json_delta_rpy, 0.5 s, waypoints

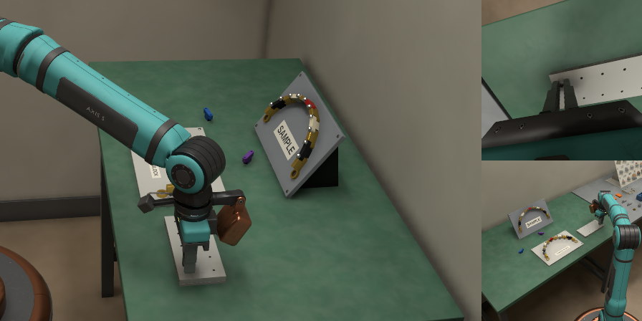R 657 -262 38, 0 0 -100, -28 96 0, 10. Camera 738 -1436 1027, 0 84 -54, 99 6 9

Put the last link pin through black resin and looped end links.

{"arm": {"position": {"x": -0.3, "y": 5.0, "z": 30.0}, "rotation": {"roll": 0.2, "pitch": 0.0, "yaw": -0.1}, "grip": 0.00}}
